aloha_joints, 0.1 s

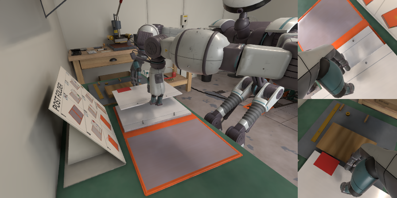R joints 135 55 -96 113 -98 85 -27, 746 -200 96, 23 56 -80, 8 -83 -55, 41, tips 21 28 153, 30 88 155, 6 90 155. L joints 127 34 -87 97 95 -91 146, 753 9 94, -11 -65 -75, -8 -75 66, 40, tips 21 -28 153, 31 -89 155, 6 -88 154. Torso joints 286. Base. Camera 1053 632 434, -37 -81 -46, -90 44 -5
[2.224, 0.587, -1.513, 1.689, 1.666, -1.592, 2.543, 0.33, 0.021, -0.028, 0.153, 0.031, -0.089, 0.155, 0.006, -0.088, 0.154, 2.356, 0.955, -1.681, 1.973, -1.708, 1.476, -0.474, 0.34, 0.021, 0.028, 0.153, 0.030, 0.088, 0.155, 0.006, 0.090, 0.155, 0.286, 0.000, 0.000, 0.000]

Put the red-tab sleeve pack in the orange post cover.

[2.207, 0.639, -1.505, 1.697, 1.666, -1.582, 2.489, 0.21, 0.022, -0.028, 0.154, 0.030, -0.075, 0.152, 0.006, -0.083, 0.152, 2.336, 0.884, -1.673, 1.962, -1.710, 1.452, -0.414, 0.22, 0.022, 0.027, 0.153, 0.030, 0.082, 0.153, 0.006, 0.073, 0.150, 0.287, 0.000, 0.000, 0.000]
